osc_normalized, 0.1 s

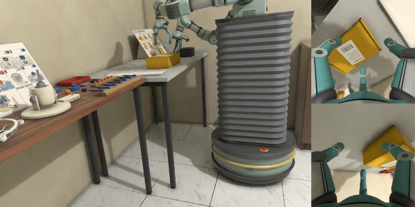R 592 -169 851, 33 32 -89, -11 95 31, 99, tips 0 -58 147, 50 29 147, -50 29 147. L 580 89 931, 3 12 -99, 15 98 12, 110, tips 0 63 147, 55 -31 147, -54 -31 147. Base. Camera -54 1654 1029, 40 -87 -30, -92 -39 -10

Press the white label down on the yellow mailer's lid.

[-0.058, -0.036, 0.113, 0.000, 0.000, 0.000, -0.60, 0.000, 0.000, 0.000, 0.000, 0.000, 0.000, 0.000, 0.000, 0.000, -0.056, 0.132, 0.049, 0.000, 0.000, 0.000, -0.59, 0.000, 0.000, 0.000, 0.000, 0.000, 0.000, 0.000, 0.000, 0.000, 0.000, 0.000, 0.000]
